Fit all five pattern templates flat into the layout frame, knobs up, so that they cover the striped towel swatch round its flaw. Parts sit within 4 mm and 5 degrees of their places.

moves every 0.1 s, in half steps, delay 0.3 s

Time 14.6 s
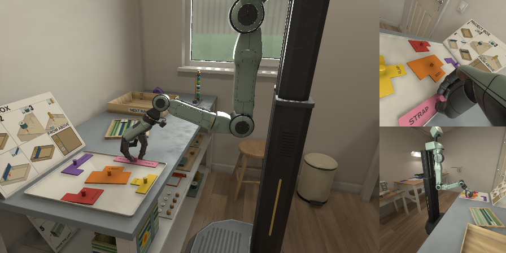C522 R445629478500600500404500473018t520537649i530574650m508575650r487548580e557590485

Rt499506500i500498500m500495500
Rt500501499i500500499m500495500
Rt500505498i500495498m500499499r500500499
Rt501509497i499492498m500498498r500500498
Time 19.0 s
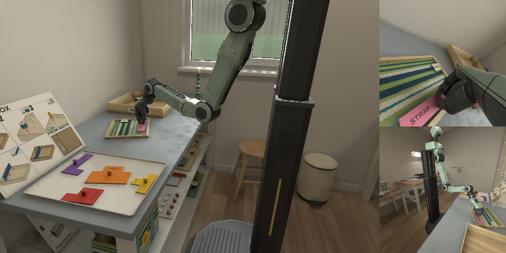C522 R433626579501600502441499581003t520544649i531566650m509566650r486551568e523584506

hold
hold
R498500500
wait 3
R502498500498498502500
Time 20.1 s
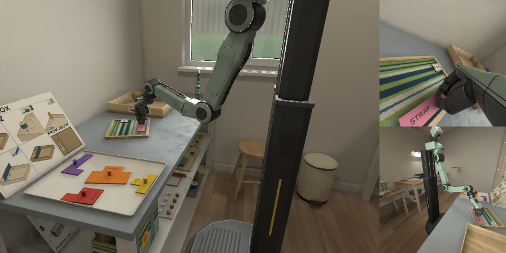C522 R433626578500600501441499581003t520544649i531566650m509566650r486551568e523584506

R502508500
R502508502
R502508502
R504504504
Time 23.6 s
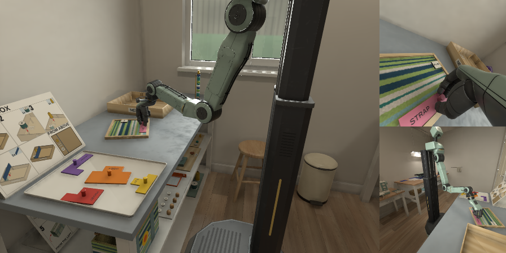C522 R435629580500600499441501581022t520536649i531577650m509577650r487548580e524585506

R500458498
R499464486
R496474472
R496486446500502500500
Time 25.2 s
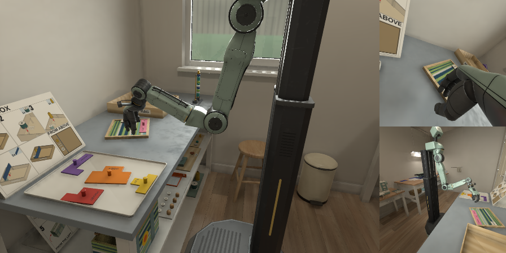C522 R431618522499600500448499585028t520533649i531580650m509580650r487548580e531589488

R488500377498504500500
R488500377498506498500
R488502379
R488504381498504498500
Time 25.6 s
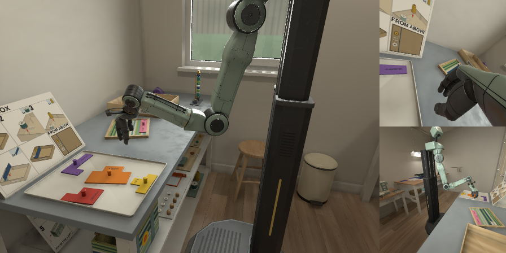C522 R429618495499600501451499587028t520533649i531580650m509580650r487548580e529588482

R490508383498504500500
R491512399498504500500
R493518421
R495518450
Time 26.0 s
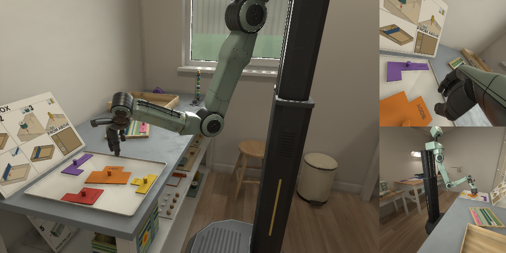C522 R427618472500600501454499589028t520533649i531580650m509580650r487548580e521585473

R498516476498502500500
R499510492
R500506498498500500500
hold
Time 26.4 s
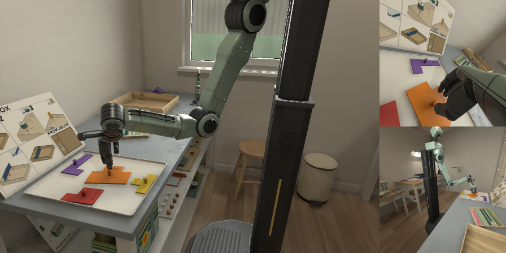C522 R425622451500600501456499590028t520533649i531580650m509580650r487548580e516582466

hold
hold
hold
hold
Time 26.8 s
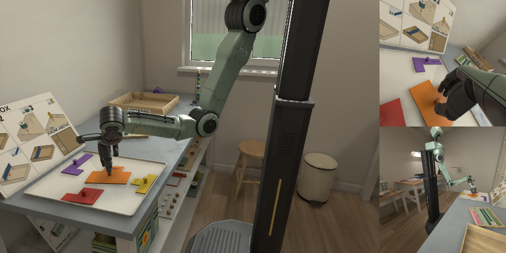C522 R425623450500600500457500590028t520533649i531580650m509580650r487548580e516582466

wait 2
R502508500
R502516500t500502500i500499500m500498500
R502524500t500506500i500495500m500495500
R502528500
R502524500t500505500i500495500m500495500
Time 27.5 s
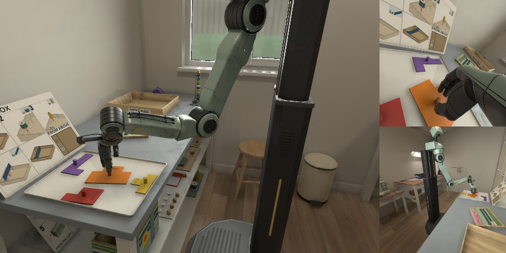C522 R425624450500600500457500590028t520533649i531580650m509580650r487548580e516582466

R500518500t500504500i500495500m500495500
R500510500t500504500i500495500m500495500
Rt500504500i500495500m500495500
Rt500505500i500495500m500499500
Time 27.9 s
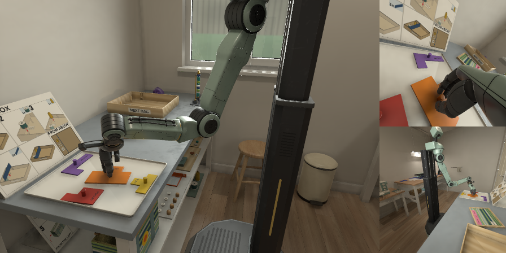C522 R426630450500600500457500590016t520539649i531574650m509574650r487548580e517583466

Rt500505500i500495500
Rt500505500i499494500
Rt500503499i499499499m499497499
Rt500507497i499497498m499494498r500500498
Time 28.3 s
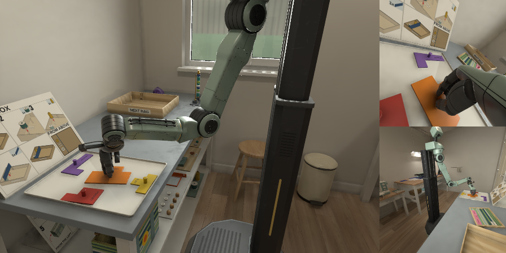C522 R426630450500600500457500590007t520543649i531568650m509570650r487548580e517583466

Rt501511496i499495497m499492497r500500496
R500498502
R500490502r500500496
R500472500t501511497m500495498r500500497
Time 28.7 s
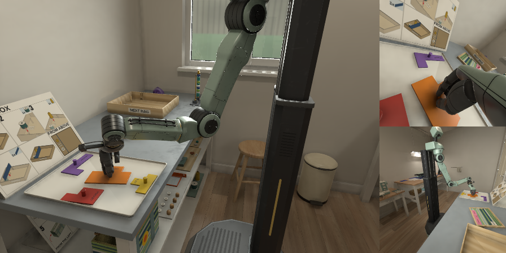C522 R426630450500600500457500590004t519545649i531567650m508569650r487548578e517583466

R500456498r500500497
R500454500r500501497
R500460500
R500476500r500501497
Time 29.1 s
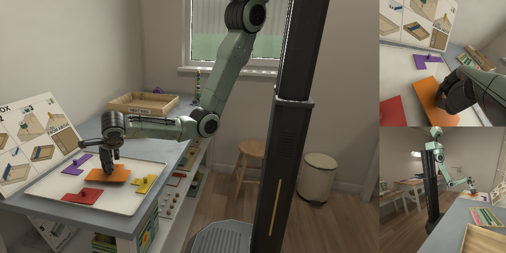C522 R426626450500600500457500590003t520546649i531566649m508568650r487548574e517583466

R500492500
Rr500501497
hold
hold
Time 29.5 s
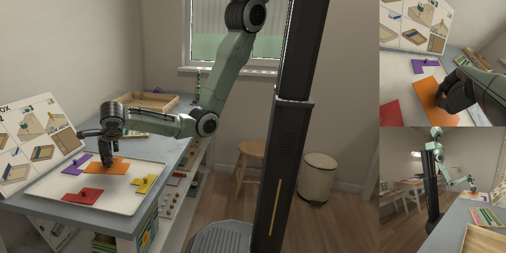C522 R426620450500600500457500590003t520546649i531566649m508569650r487550570e516582465

R500498506500498500500r500501499
R499498514500494500500
R498498534500486500500
R498496558500478500500
R496494584500470500500
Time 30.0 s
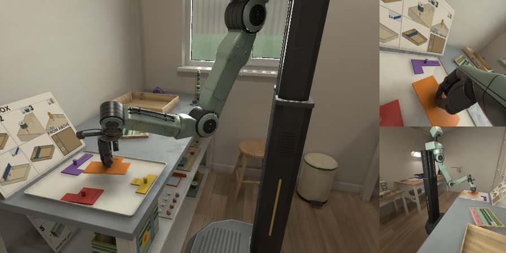C522 R426619451500600500457500590003t520546649i531566649m508569650r486551568e516582466

R493492604500462500500
R493494612500458500500
R495496612500458502500
R495498608500460502500
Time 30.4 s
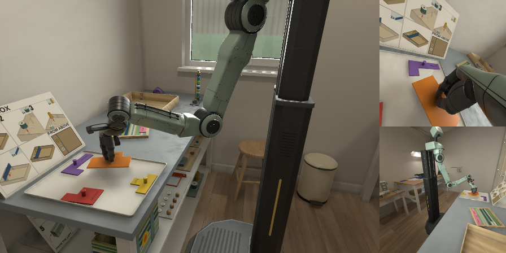C522 R425619463500600500443500582003t520546649i531566649m508569650r486551567e522585473

R495498606502462502500
R493498604502462502500
R493500602500462502500
R495500604500462502500
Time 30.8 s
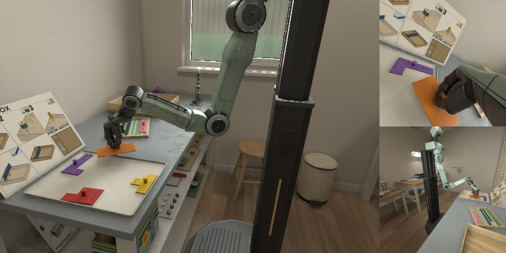C522 R423618487501600499420501560003t520546649i531566649m508569650r486551567e530588483

R495500606502460502500
R493498608502460502500
R492498614500458500500t500510496
R492500618500456500500
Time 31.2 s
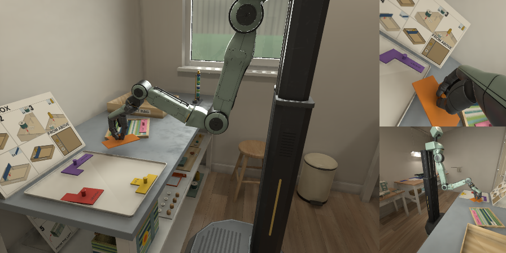C522 R422618510500600499406501534003t520546649i531566649m508569650r486551567e531589489

R494500618502456500500
R494498616502456500500
R493498610502458500500
R493498606500462502500
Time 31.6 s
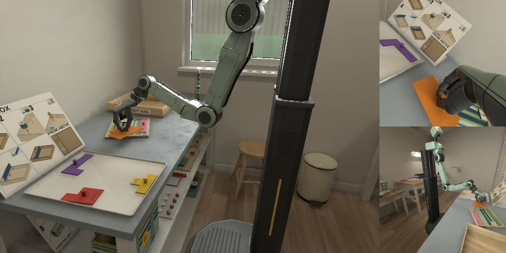C522 R420618534500600499400500502003t520546648i531566649m508569650r486551567e523585500

R496502592500466500500
R497506580502470500500
R495508572502474500500
R496512562500478500500
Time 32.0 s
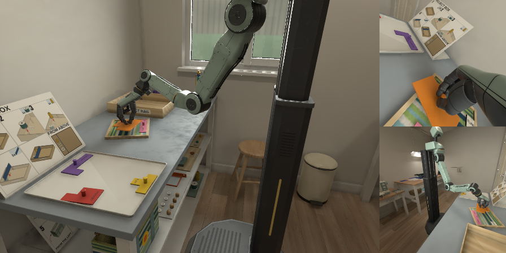C522 R418618559500600499405499470003t520546648i531566649m508569650r486551567e511576519

R497516550500482500500
R497520542502484500500
R498520530502488500500
R501518516
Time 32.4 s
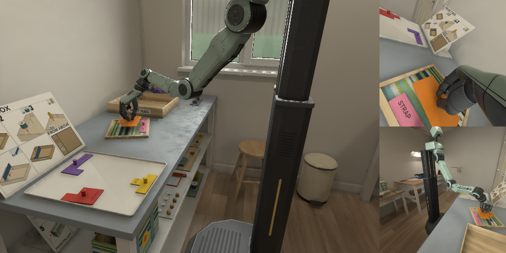C522 R418620574500600499412500452003t520546648i531566649m508568650r486551567e502564534

R502512506502498500500
R500506502
hold
hold
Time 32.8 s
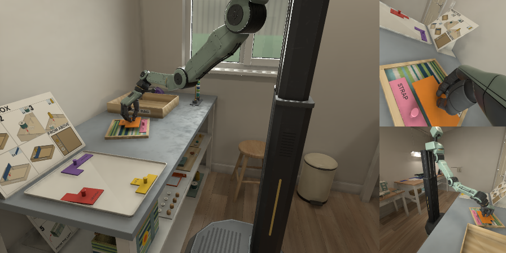C522 R417625582500600499418500443003t520546648i531566649m508568650r486551567e497555542

hold
R500504500500500502500
R500508500
R500508500
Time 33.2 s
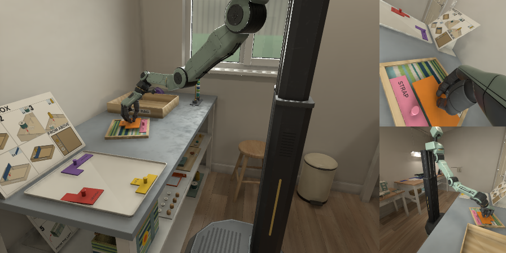C522 R417626582500600500418500443003t520546648i531566649m508568650r486551567e497554542

R500508500
R500508500
R500508500
R498504504t499510497i498495499m500494497
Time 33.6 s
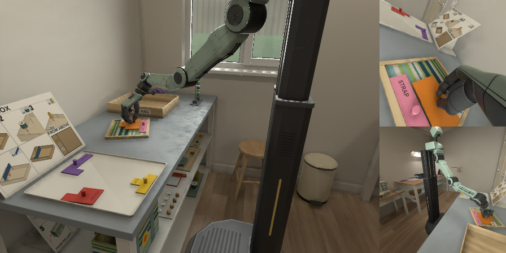C522 R417628582499600500418499443003t520546648i531566649m508568650r486551567e497554542

R500502504500498500500
R500502504
R500504504
hold
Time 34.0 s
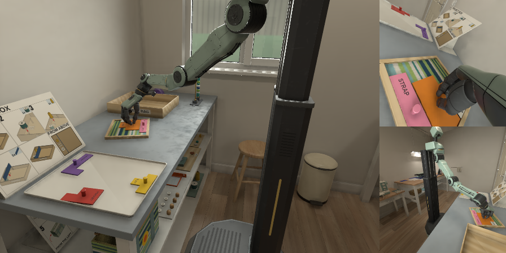C522 R417629583499600500418499442003t519546648i531566650m508568650r486551567e497553543

hold
R500500500
hold
hold
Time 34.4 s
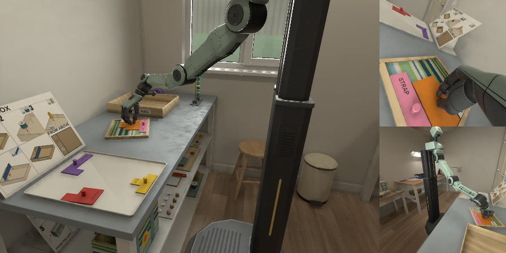C522 R417629583499600500419499442003t519546648i531566650m508568650r486551567e496551544

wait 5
Rt499509497i499495498m500495498
Rt500504499i500498499m500497499
Rt500499500i500501500m500501500
hold
Rt500499500
Rt500499500i500501500m500501500
Rt500498500i500502500m500502500
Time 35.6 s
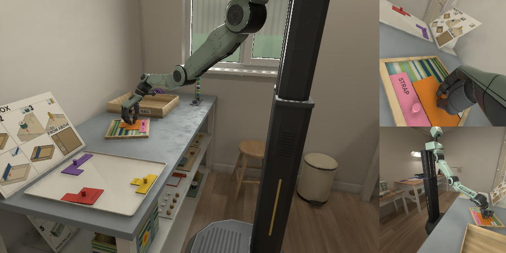C522 R417629583499600500419499442003t519545648i531566650m508569650r486551567e496552544

Rt500494500i500506500m500506500r500499501
Rt500493500i499508500m500506500r500498506
Rt500493500i500505500m500503500r500498509
Ri500501500m500499500r500498509
Rt500493500i500502500m500502500r500499506
R500498502t500492500i500505500m500504500
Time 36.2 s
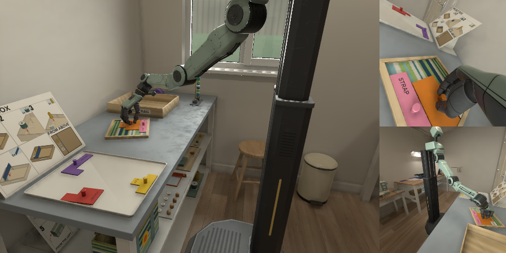C522 R417629583499600500419499442018t519539648i530575650m508576650r487549571e496552544

R500490502t500492500r500500502
R500476502t500498501
R500466500t500503501
R500458500t500504500
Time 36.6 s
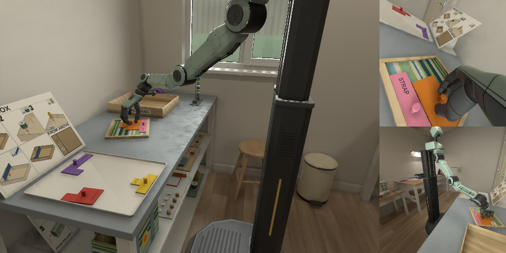C522 R417629583499600500419499442029t519530648i530578650m508578650r487548579e496552544

R505462490
R507472478498498500500
R513484459498496500500
R520492437500494498500
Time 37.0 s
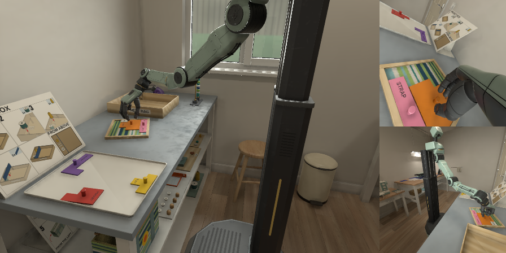C522 R417622583499600500419499442029t519531649i531580650m508579650r487548580e497554543

R526498418500492498500
R530500404500492500500
R533502396498490500500
R535502390498490498500
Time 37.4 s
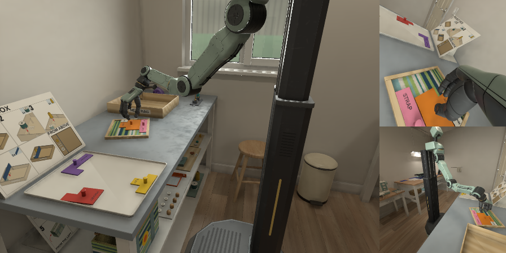C522 R420617573499600500421500439028t519532649i531580650m508579650r487548580e502562536

R536502388498490498500
R536504386498490498500
R536502384498490498500
R536502384498490498500
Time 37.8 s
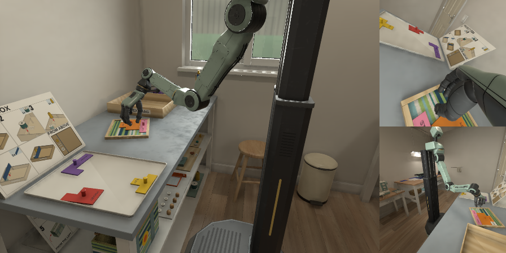C522 R428617550499600501425500434028t519532649i531580650m508579650r487548580e511575520

R536502386498490500500
R536502386498488500500
R536502386498488498500
R536502386498490498500
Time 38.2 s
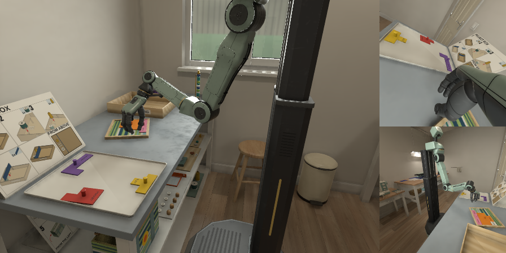C522 R436617525499600501430500429028t519532649i531580650m508579650r487548580e521584506

R538502386496490500500
R538500386496490500500
R536500386498490500500
R534502386498490500500
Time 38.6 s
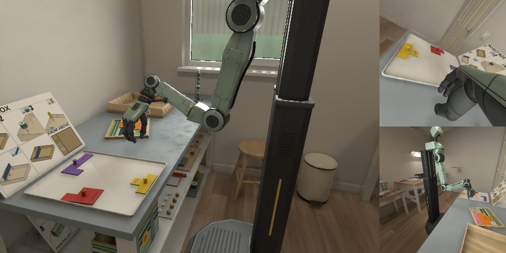C522 R444618500500600501436501423028t519532648i531580650m508579650r487548580e532588494

R536502386498490500500
R536502388498490500500
R536502388498490500500
R535506390496490500500
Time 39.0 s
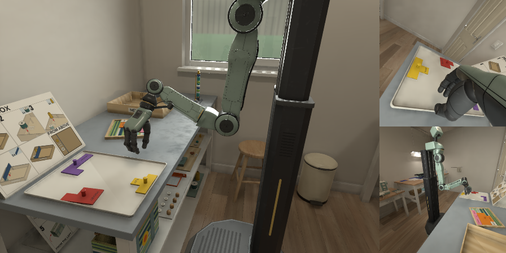C522 R452618475500600501442501419028t519532648i531580650m508579650r487548580e543590487

R531512400496490500500
R525518420498492500500
R518520443
R508518468496498500500
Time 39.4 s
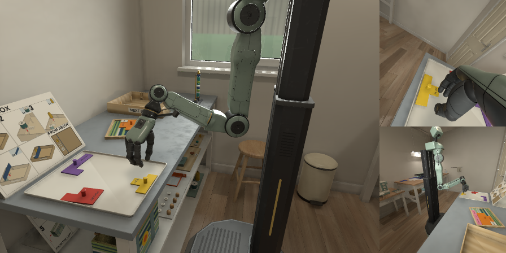C522 R460618451500600501448501415028t519532648i531580650m508579650r487548580e551590485

R503514486
hold
R500504498
hold
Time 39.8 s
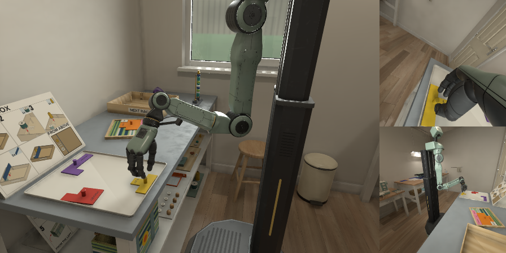C522 R463622440500600501450501413028t519532648i531580650m508579650r487548580e554590486

hold
hold
R500508500
R500518500t500501500i500498500m500498500
R500524500t500504500i500494500m500495500
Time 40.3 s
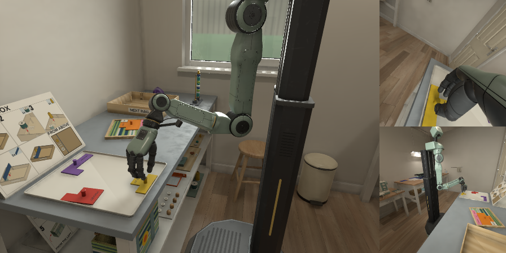C522 R463623440500600500450500413028t519532648i531580650m508579650r487548580e554590486

R500528500m500495500
R500526500t500504500i500494500m500495500
R500518500t500504500i500494500m500495500
R500508500t500504500i500494500m500495500
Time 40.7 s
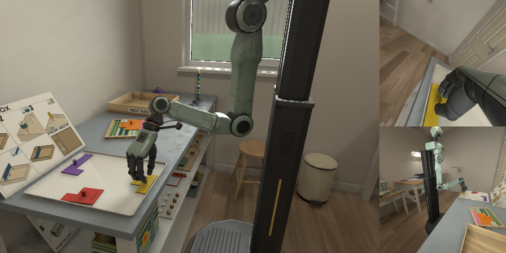C522 R463626440501600500450500413025t519533649i531578650m508577650r487548580e555590486

Rt500504500i500494500m500494500
Rt500504500i500494500m500494500
Rt500504500i500494499m500494499
Rt500501500i500498499m500499499
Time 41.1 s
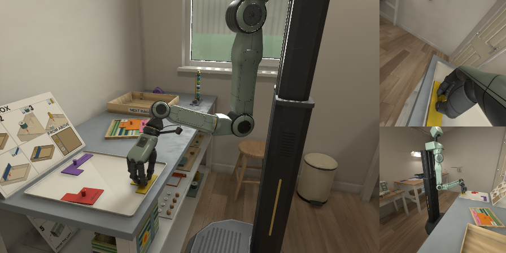C522 R463630440500600500450500413013t519539649i531570650m508571650r487548580e556590486

Rt500505498i499498499m500498498r500500499
Rt501509497i499497499m500496498r500500496
Rt501511496i499495498m500494497
R500498500t501510497r500500496
R500490500t501510497m500494497r500500497
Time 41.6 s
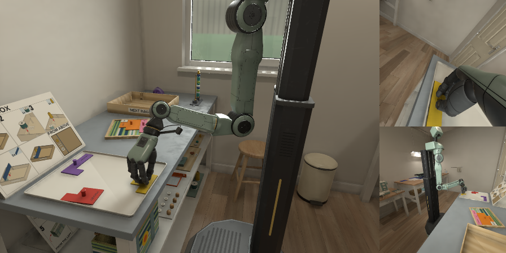C522 R463630440500600500450500413006t519541649i531565650m508567650r487548579e556590486

R500472500r500500497
R498456500r500501497
R498454500
R500460500r500501497
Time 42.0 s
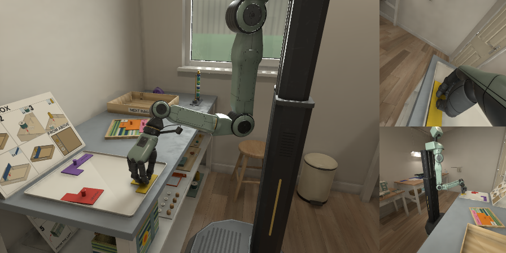C522 R463630440500600500450500413003t520542648i531564649m508566650r487548574e556590486

R500478500
R500494500i499496499r500501497
hold
hold
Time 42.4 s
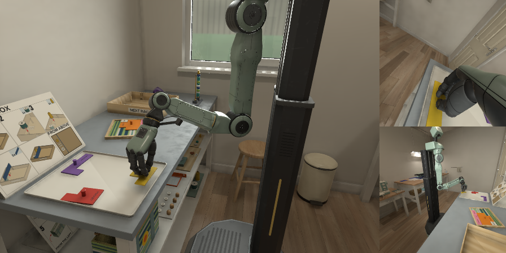C522 R463620440500600500450500413004t520542648i531564649m509566650r487549571e553590486

R498498504r500502499
R497498512500502500500
R492496532500510500500
R484496553500516500500
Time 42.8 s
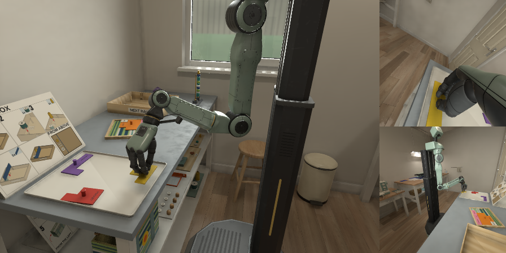C522 R463620440500600500450500413004t520542648i531564650m509566650r487550568e553590486

R477494577500524500500
R470494596502530500500
R467496606502532500500
R465496610502534500500
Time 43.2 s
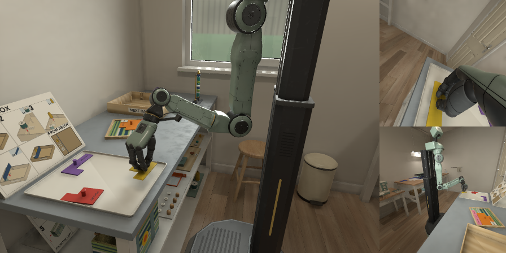C522 R462619445500600500446500416004t520542648i531564650m509566650r487552567e554590486

R464498612502534500500
R464500612502534500500
R464500612502536500500
R464500612504536500500
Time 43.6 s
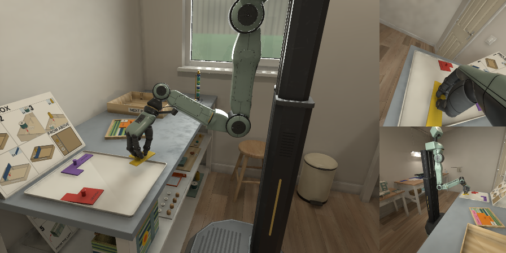C522 R454618469500600499427499432004t520542648i531564650m509566650r487552567e553590485

R464500612504534500500
R467500610502534500500
R464498612502536500500
R464498612502536500500
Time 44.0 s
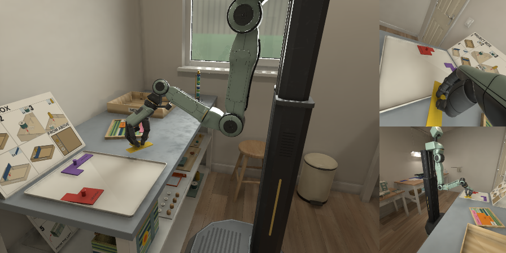C522 R446618493500600499411499454004t520542648i531564650m509566650r487552567e547590486

R464500612502534500500
R464504612504534500500
R465508608504534500500
R467514600502532500500
